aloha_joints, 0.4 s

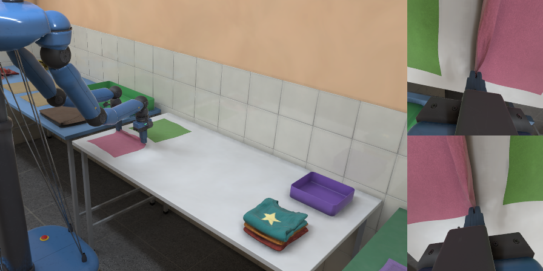R joints -12 25 69 -1 -89 -79, 588 -110 35, 7 0 -100, 100 2 7, 2. L joints -12 23 71 -1 -90 -78, 582 115 35, 7 0 -100, -100 -1 -7, 3. Torso joints 708. Base. Camera -638 -1684 953, 67 62 -40, 69 -72 5
[-0.207, 0.406, 1.231, -0.018, -1.571, -1.354, 0.03, -0.213, 0.429, 1.196, -0.017, -1.557, -1.377, 0.02, 0.708, 0.000, 0.000, 0.000]

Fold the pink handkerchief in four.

[-0.230, 0.264, 1.492, -0.045, -1.589, -1.334, 0.04, -0.235, 0.279, 1.475, -0.042, -1.580, -1.359, 0.05, 0.708, 0.000, 0.000, 0.000]
